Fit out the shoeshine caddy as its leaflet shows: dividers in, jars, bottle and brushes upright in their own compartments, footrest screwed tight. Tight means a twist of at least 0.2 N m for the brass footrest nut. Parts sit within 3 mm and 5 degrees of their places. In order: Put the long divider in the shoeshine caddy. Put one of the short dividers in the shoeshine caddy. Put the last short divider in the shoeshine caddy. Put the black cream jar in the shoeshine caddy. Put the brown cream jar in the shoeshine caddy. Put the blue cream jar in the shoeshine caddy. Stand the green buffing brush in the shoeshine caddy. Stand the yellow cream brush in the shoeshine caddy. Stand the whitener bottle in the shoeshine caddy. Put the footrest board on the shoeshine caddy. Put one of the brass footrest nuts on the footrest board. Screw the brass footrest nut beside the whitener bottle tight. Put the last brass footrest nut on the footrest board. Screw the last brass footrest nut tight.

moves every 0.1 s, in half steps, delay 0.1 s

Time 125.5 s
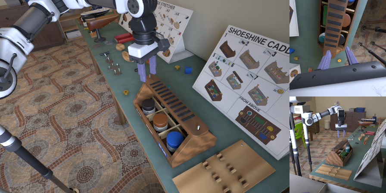C541 R494579369500600500440500420045e418519416

R452510552500462500500
R452514549498462501500
R454522548498462501500
R458526547500462500500
R460532543501462502500
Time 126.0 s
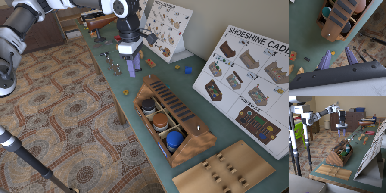C541 R482583383500600499472499404045e401518419

R462536542501460502500
R463542540500462500500
R466548538500462500500
R467554535500462500500
R468556534500462500500
